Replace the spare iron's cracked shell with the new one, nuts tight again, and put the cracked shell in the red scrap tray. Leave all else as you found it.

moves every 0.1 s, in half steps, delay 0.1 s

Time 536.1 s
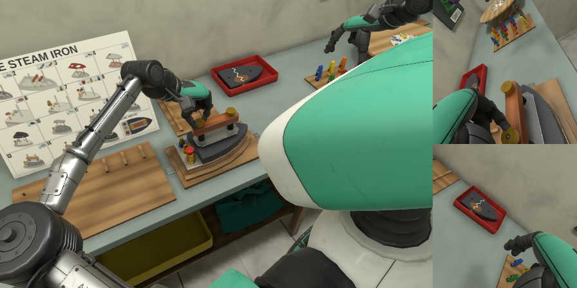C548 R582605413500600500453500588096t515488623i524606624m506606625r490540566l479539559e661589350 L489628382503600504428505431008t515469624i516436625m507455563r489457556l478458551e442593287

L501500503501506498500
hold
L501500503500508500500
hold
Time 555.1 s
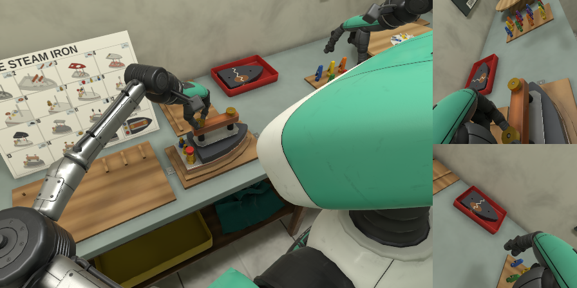C548 R582605413500600500453500588096t515488623i524606624m506606625r490540566l479539559e661589350 L489629382503600504439505421007t522468623i515436625m507455563r490457556l478458551e441592285

hold
L503500499500510500500t490463480
L503500499500516500500
L504500499500518500500e504500508
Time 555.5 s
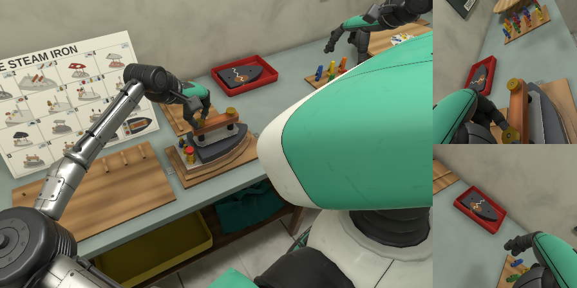C548 R582605413500600500453500588096t515488623i524606624m506606625r490540566l479539559e661589350 L489629382503600504436505424007t522468623i515435625m507455563r490457556l478458551e441593286

L503500499500516500500
hold
L491500507502504501500
Lt496464481i506538478
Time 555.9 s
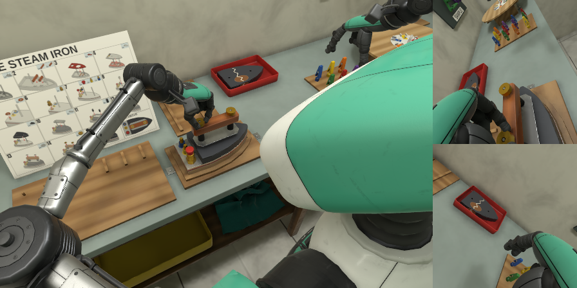C548 R582605413500600500453499588096t515488623i524606624m506606625r490540566l479539559e661589350 L491629381504600504430505429005t515467623i516438625m507455563r490457556l478458551e442593286

hold
Lt497472488i505530486
Lt498490497i501511497
Lt504510503i497482506m500500501r500501501l500500501
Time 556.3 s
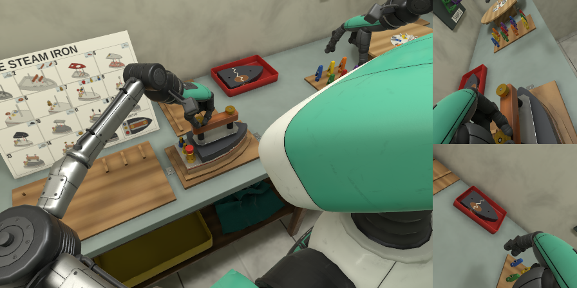C548 R582605413500600501453499588096t515488623i524606624m506606625r490540566l479539559e660589350 L490628381504600504430506429000t511460621i519455618m507455563r490457556l478458551e442593286

Lt503511502i497480506
Lt502511502i497480506r500500501
Lt501507501i497480506
Lt500507501i497475506m500500502r500500502l500501501
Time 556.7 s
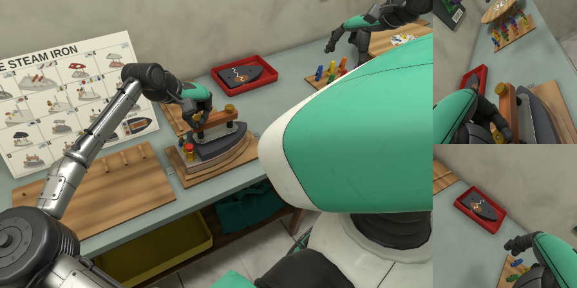C548 R582605413500600501453499588096t515488623i524606624m506606625r490540566l479539559e660589350 L490628381504600504429506429003t515471623i518451620m507455564r490457557l478458552e442593286

Lt500506501i496470506r500502504l501502504
L496502511i496465506m500502505r500501504
Li495463504m500501504r500500504
Li495464502m499501507r500500503l501502503
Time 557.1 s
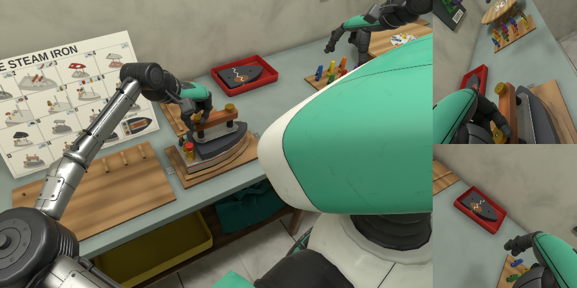C548 R582605413500600501453499588096t515488623i524606624m506606625r490540566l479539559e661589350 L490628381504600505429506429019t515476624i516429626m507456567r490459561l478460555e442593286

Li499499500m499500506
Li501514500r500500502l500501503
Li502518500r500500502
hold
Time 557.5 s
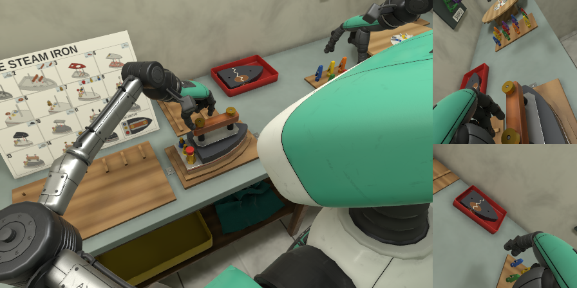C548 R582605413500600500453500588096t515488623i524606624m506606625r490540566l479539559e661589350 L490629383504600504430506429023t515477624i514422626m506457574r490459564l479462558e442593287

Lr500501501
Li500502500r500501501
hold
hold
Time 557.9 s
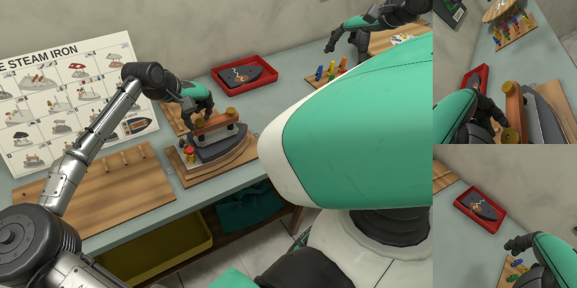C548 R582605413500600500453500588096t515488623i524606624m506606625r490540566l479539559e661589350 L489629382504600504430506429019t515477624i515428625m506457574r490460566l478461559e442593286

hold
L500490500t500503500i500498500
L500480500498496499500t500504500i500497500
L500476500500486500500t500504500i500497500
L501480498500474500500t500503500i500498500
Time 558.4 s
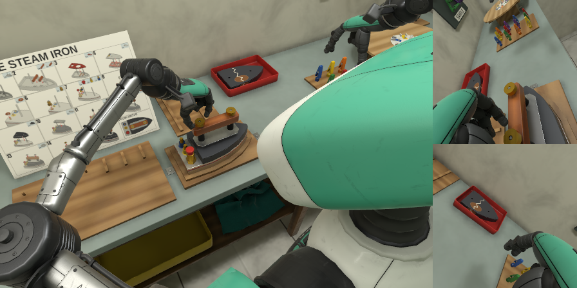C548 R582605413500600500453500588096t515488623i524606624m506606625r490540566l479539559e661589350 L489625382503600504435506425025t515481624i515425625m506457574r490460566l478461559e442591286

L501486498500468500500
L499488497500466500500t500502500i500499500
L499490497500464500500i500499500
L501492498500464500500i500499500e498470487
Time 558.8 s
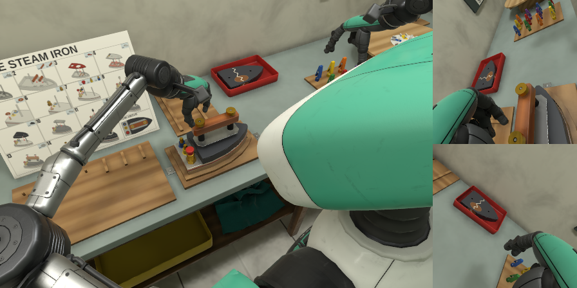C548 R582605413500600500453500588096t515488623i524606624m506606625r490540566l479539559e661589350 L489623382503600505453505412027t515482624i515424625m506457574r490460566l478461559e441587283

L501494498500464500500i500499500
L500492500500464500500t500501500i500499500
L500492500500464500500
L501492498500464500500t500501500i500499500
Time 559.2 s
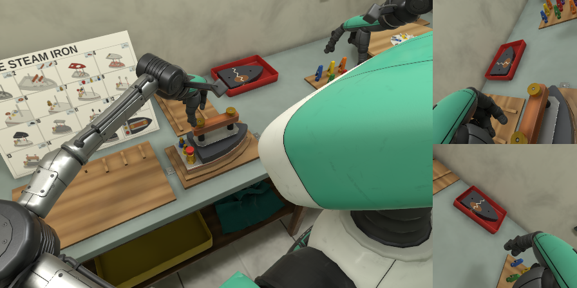C548 R582606413500600500453500588096t515488623i524606624m506606625r490540566l479539559e661589350 L489622382501600505480505402028t515483624i515423625m506457574r490460566l478461559e441582282

L501492498500466500500
L499494497500468500500
L501496498500480500500
L500498500
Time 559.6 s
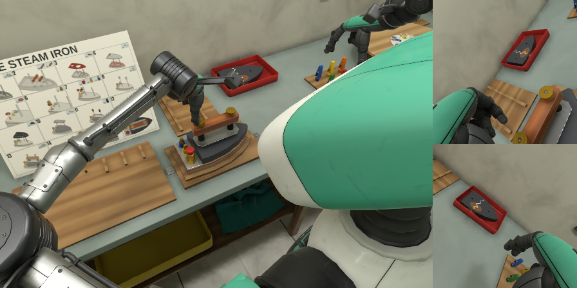C548 R582605413500600500453500588096t515488623i524606624m506606625r490540566l479539559e661589350 L489621382501600505498505400029t515484624i515423625m506457574r490460566l478461559e442579282

hold
hold
L500506500t500498500i500502500
L503514499499502502500t501492499i501507499
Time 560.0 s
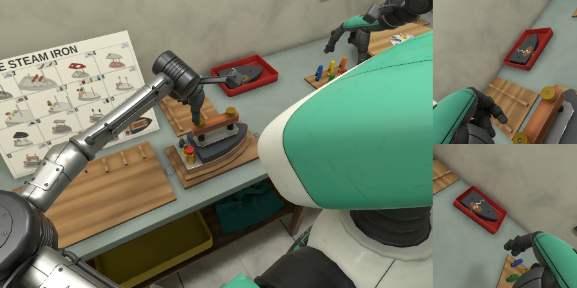C548 R582605413500600500453500588096t515488623i524606624m506606625r490540566l479539559e661589350 L489621382501600505498505400029t515483624i515423625m506457574r490460566l478461559e442579283

L503518499499504502500t500498500i500502500
L502518501500504500500t500499500i500502500
L502518501500504500500t501489498i501511498m500500499r500500499l500499499
L502518501t500499500i500501500m500500501r500500501l500499501e500500500
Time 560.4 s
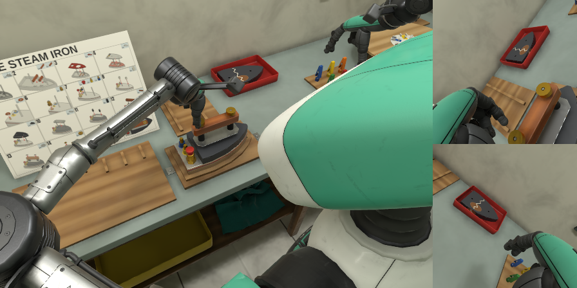C548 R582605413500600500453500588096t515488623i524606624m506606625r490540566l479539559e661589350 L489626382500600505495505400016t516475623i516432624m506457573r490460565l478461559e442581283

L500520500t500492499i500507499m501500500r499500500l501500500
L500520500t499504501i499496501m500500501r500500501l501500501
hold
L500504500
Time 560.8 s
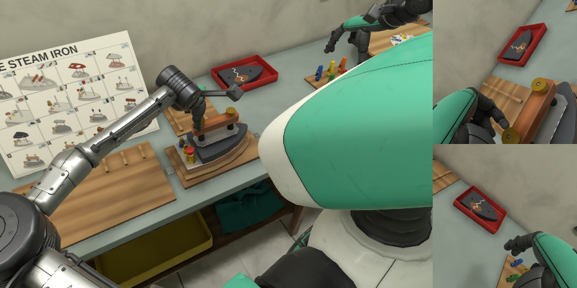C548 R582605413500600500453500588096t515488623i524606624m506606625r490540566l479539559e661589350 L490629382500600505495505400017t515476624i516430625m506457574r490460566l479461559e442581283

hold
Lt500495500i499504500
Lt500489500i500510500
Lt500489500i500511500
Lt501497499i501504499
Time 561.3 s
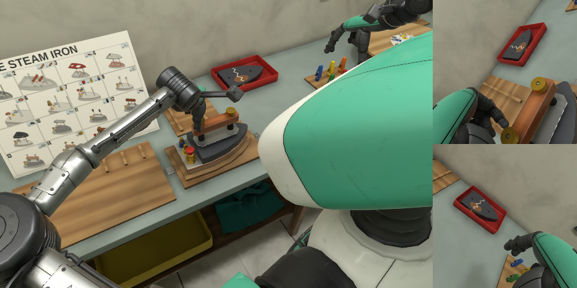C548 R582605413500600500453500588096t515488623i524606624m506606625r490540566l479539559e661589350 L489629382500600505495505400010t515471624i515434626m506457574r490460566l479461560e442582283

Lt502485495i503517494m500500498r500500498l500500498
Lt504469486i506532485m500500497r500500497
Lt505460479i507539478l500500497
Lm500500497r500500497
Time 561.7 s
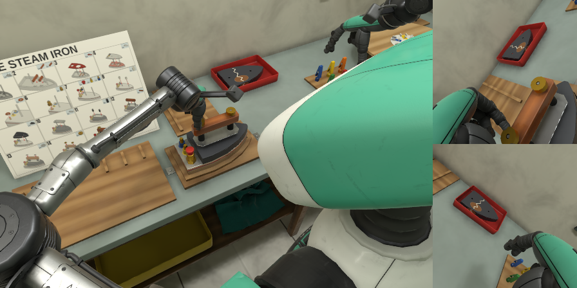C548 R582606413500600500453500588096t515488623i524606624m506606625r490540566l479539559e661589350 L489629382500600505495505400007t514468623i516436625m506457572r490460564l479461557e442582283

Lt506460479i508540478m500500497r500500497l501499497
Lm500500497
Lm500500497r500500497l501499498
Lt507461479m500500497l500500498
Lm500500497r499500497l500500498
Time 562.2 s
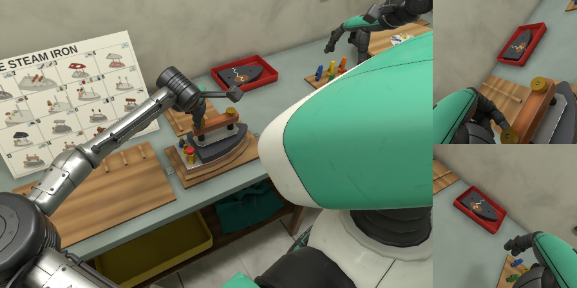C548 R582605413500600500453500588096t515488623i524606624m506606625r490540566l479539559e661589350 L490629382500600505495505400007t514468623i516436625m506456567r491460560l479460554e442582283

hold
Lm500500497r500499498l500499498
hold
L500496500
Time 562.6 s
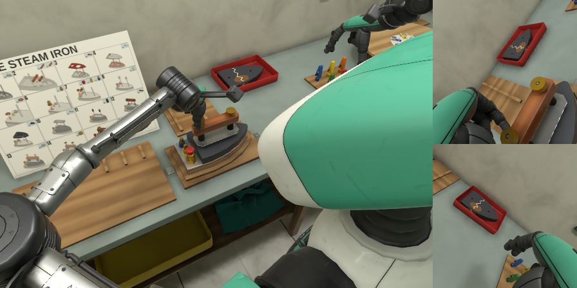C548 R582605413500600500453500588096t515488623i524606624m506606625r490540566l479539559e661589350 L489629382500600505495505400007t514468623i516436625m506456564r491459557l479459551e442582283

Lm500499499r499499499l500499499
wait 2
L497498501500512500500r500498499
L497498501500524500500
L497498501500528500500
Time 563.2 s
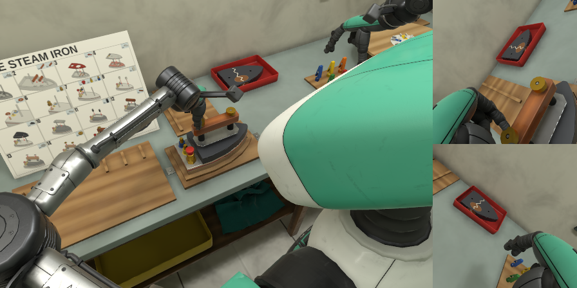C548 R582605413500600500453500588096t515488623i524606624m506606625r490540566l479539559e661589350 L489629382500600505487505401007t516468623i515436625m506456563r490457556l478458551e441583283

L497498501502528501500
L499498502503530499500
L499498502501528498500
L502498501500518500500
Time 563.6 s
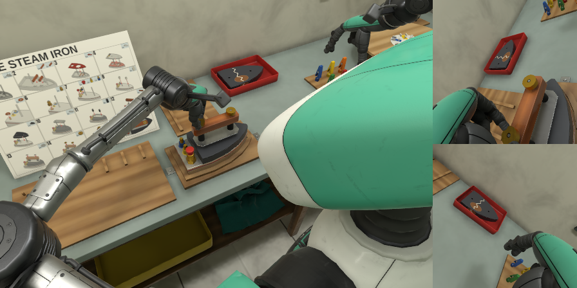C548 R582605413500600500453500588096t515488623i524606624m506606625r490540566l479539559e661589350 L489629382501600505469505405007t520468623i515436625m506456563r490457556l478458551e440586282

hold
Lt499461479m500499500
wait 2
L502498501500502500500t498461479i509541477
hold
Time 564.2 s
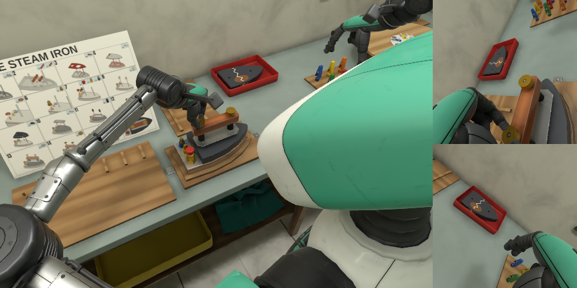C548 R582605413500600500453500588096t515488623i524606624m506606625r490540566l479539559e661589350 L489629382501600505464505407007t521467623i515436625m506455563r490457556l478458551e440586282

L504498501500504500500
hold
L502498501500504500500t497461480
hold
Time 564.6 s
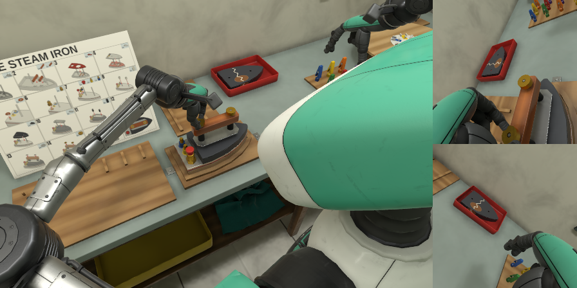C548 R582605413500600500453500588096t515488623i524606624m506606625r490540566l479539559e661589350 L489629382501600505463505407007t521467623i515436625m506455563r490457556l478458551e440587282

L504498501500504500500
L504498501501504498500t495462479i508541476
L502498501501504498500
L502498501500504500500
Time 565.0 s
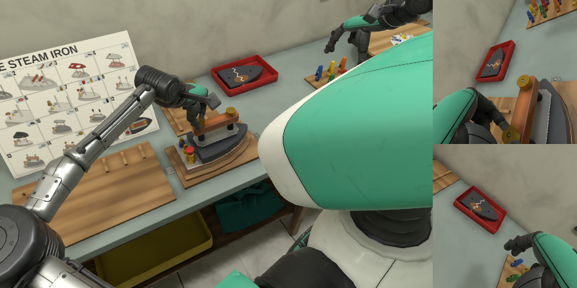C548 R582605413500600500453500588096t515488623i524606624m506606625r490540566l479539559e661589350 L489629382502600505461505408007t521467623i515436625m506455563r490457556l478458551e440587282

L502498501500504500500
L504498501500504500500
L502498501500504500500
L502498501500504500500t494462480
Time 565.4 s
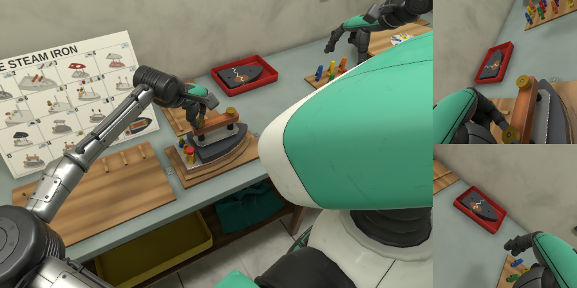C548 R582605413500600500453500588096t515488623i524606624m506606625r490540566l479539559e661589350 L489629382502600505459505409007t521467623i515436625m506455563r490457556l478458551e440587283

L504498501500504500500
L502498501500504500500
hold
L502498501t493462479i508542475
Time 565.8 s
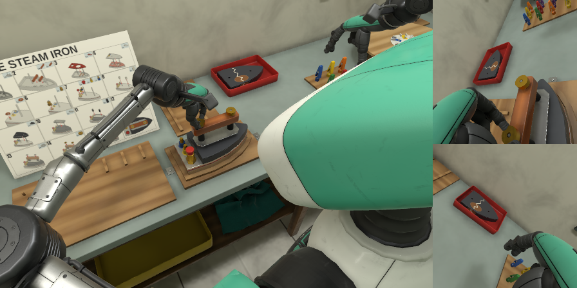C548 R582605413500600500453500588096t515488623i524606624m506606625r490540566l479539559e661589350 L489629382502600505457505410007t521467623i515436625m506455563r490457556l478458551e440588283

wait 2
L502498501500504500500
Lt492462479
L502498501500504500500
L502498501500504500500
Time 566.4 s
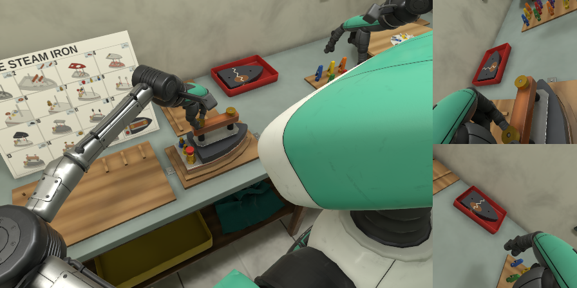C548 R582605413500600500453500588096t515488623i524606624m506606625r490540566l479539559e661589350 L489629382502600505456505410007t520467623i515436625m506455563r490457556l478458551e440588283

hold
L502498501500504500500
L502498501500506500500
Lt492462480i508543475
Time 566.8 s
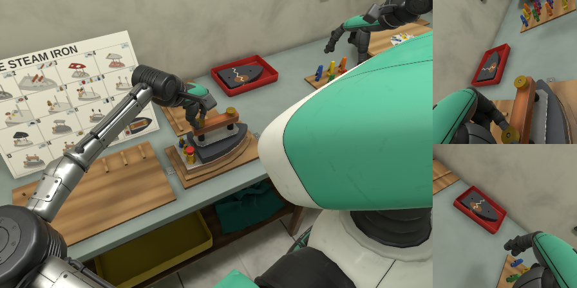C548 R582605413500600500453500588096t515488623i524606624m506606625r490540566l479539559e661589350 L489629382502600504454505411007t519467623i515435625m506455563r490457556l478458551e441588283

hold
L500498500500504500500
hold
L499498502500506500500
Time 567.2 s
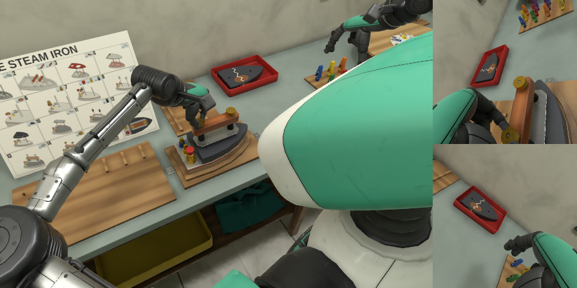C548 R582605413500600500453500588096t515488623i524606624m506606625r490540566l479539559e661589350 L489629382502600504453505412007t519467623i515435625m506455563r490457556l478458551e440588283

hold
hold
L500498500500504500500
L500498500500506500500
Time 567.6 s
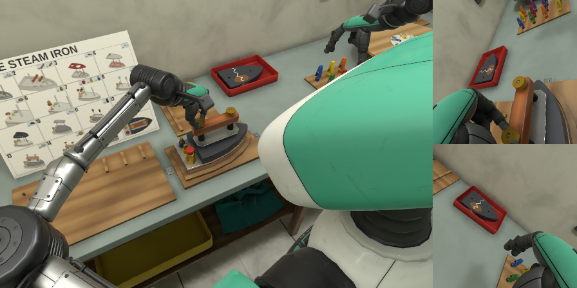C548 R582605413500600500453500588096t515488623i524606624m506606625r490540566l479539559e661589350 L489629382502600504452505412007t519468623i515436625m506455563r490457556l478458551e441589283

hold
hold
hold
L502498501502504501500
hold
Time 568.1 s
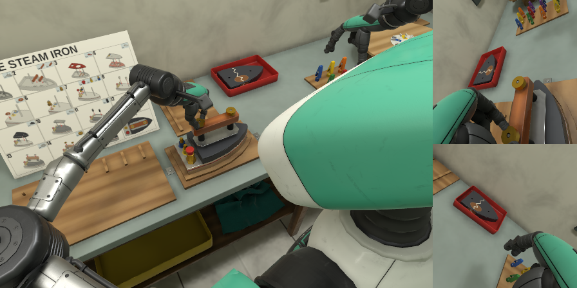C548 R582605413500600500453500588096t515488623i524606624m506606625r490540566l479539559e661589350 L489629382502600504450505413007t519468623i515436625m506455563r490457556l478458551e441589283

L500498500500506500500
hold
L502498501500506500500
hold
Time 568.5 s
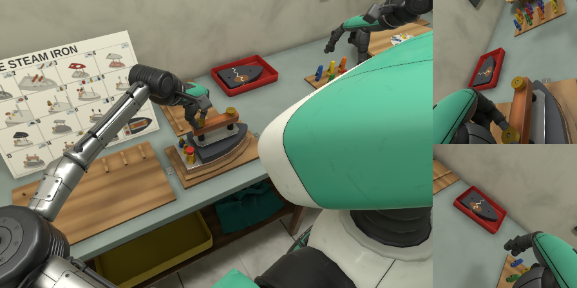C548 R582605413500600500453500588096t515488623i524606624m506606625r490540566l479539559e661589350 L489629382502600504449505414008t519468623i515435625m506455563r490457556l478458551e441589283

hold
L500498500500506500500
hold
hold
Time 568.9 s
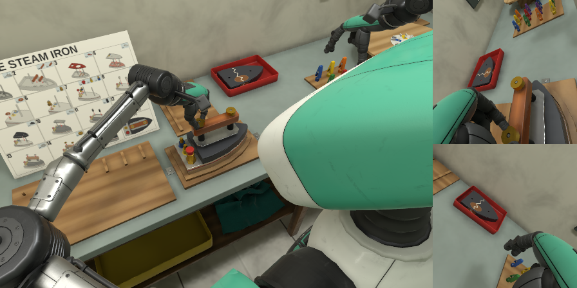C548 R582605413500600500453500588096t515488623i524606624m506606625r490540566l479539559e661589350 L489629382502600504447505415007t519468623i515435625m506455563r490457556l478458551e441589284

L500498500500504500500
L500498500500506500500
Le500496500
L502498501500506500500
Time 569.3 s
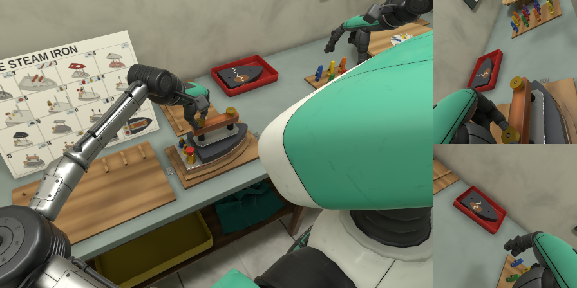C548 R582605413500600500453500588096t515488623i524606624m506606625r490540566l479539559e661589350 L489629382502600504446505416008t519468623i515435625m506455563r490457556l478458551e441589284

hold
hold
hold
L500498500501504498500
L500498500500506500500
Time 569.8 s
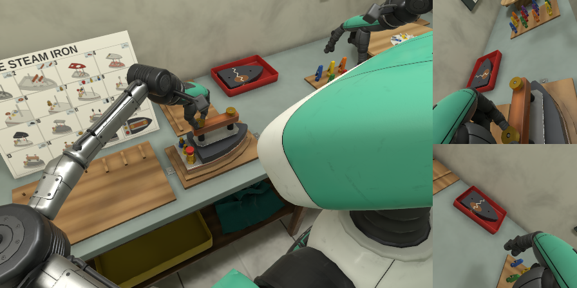C548 R582605413500600500453500588096t515488623i524606624m506606625r490540566l479539559e661589350 L489629382503600504445505416008t519468623i515435625m506455563r490457556l478458551e441589284

L500498500500506500500
L502498501500506500500
hold
L500498500502506501500
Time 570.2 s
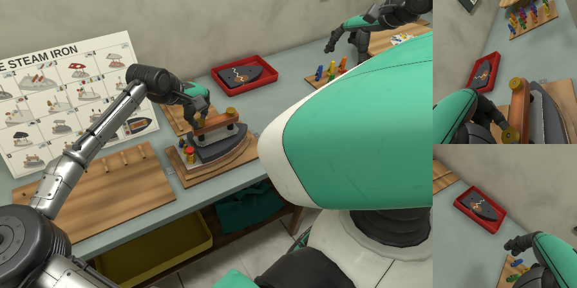C548 R582605413500600500453500588096t515488623i524606624m506606625r490540566l479539559e661589350 L489629382503600504444505417008t519468623i515435625m506455563r490457556l478458551e441589284

hold
L502498501500506500500
hold
L500498500500506500500
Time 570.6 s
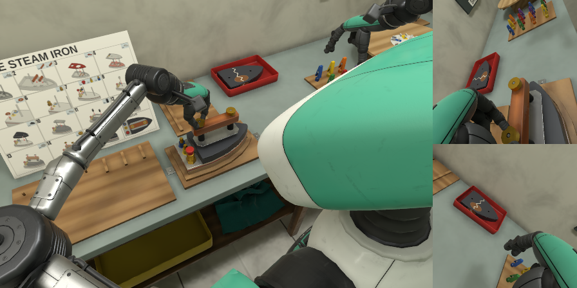C548 R582605413500600500453500588096t515488623i524606624m506606625r490540566l479539559e661589350 L489629382503600504442505418008t519468623i515435625m506455563r490457556l478458551e441590284

L500498500500506500500
L500498500500506500500
L502498501500506500500
L502498501500506500500
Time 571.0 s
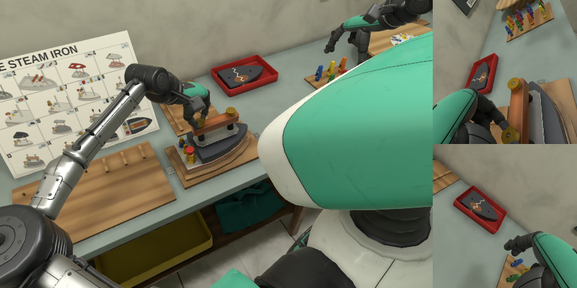C548 R582605413500600500453500588096t515488623i524606624m506606625r490540566l479539559e661589350 L489629382503600504441505420008t519468623i515435625m506455563r490457556l478458551e441590284

L502498501500506500500
L500498500500506500500
hold
hold
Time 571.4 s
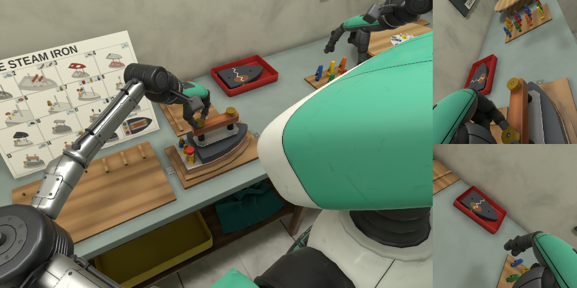C548 R582605413500600500453500588096t515488623i524606624m506606625r490540566l479539559e661589350 L489629382503600504440505420008t520467623i515435625m506455563r490457556l478458551e441590285

Lt496470486i506535483
Lt496489497i502513497
Lt499500500i500499500
L503500499t498501500i500498500
L503500499t498501500i500498500
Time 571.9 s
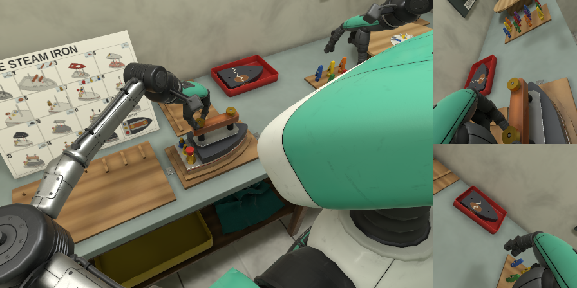C548 R582605413500600500453500588096t515488623i524606624m506606625r490540566l479539559e661589350 L489629382503600504439505421011t521469624i515433625m506455563r490457556l478458551e441590285

Lt498502500i500498500
Lt498506500i500495500m500501502r500501501l500501501
Lt496509500i500495500m500501505r500501502
Lt495507500i500497500m500500506r500502506l501502505
